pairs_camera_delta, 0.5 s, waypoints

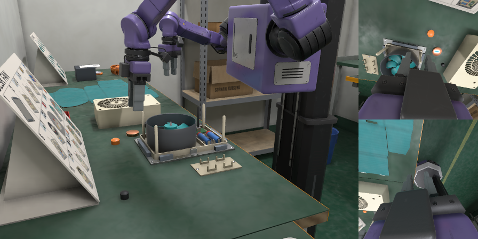R -41 -208 1368, 1 95 32, 74 -22 63, 31. L -122 -42 866, -8 96 28, -40 -29 87, 39. Base. Camera 1163, -1 -95 -32

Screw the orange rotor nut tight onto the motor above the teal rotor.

R: position x=+0 y=+0 z=+0 rotation rx=+0.1 ry=+0.0 rz=+0.0 | L: position x=-67 y=+63 z=+34 rotation rx=+2.3 ry=+1.6 rz=-4.9 | base forward=+0 left=+0 turn_left=+0.0
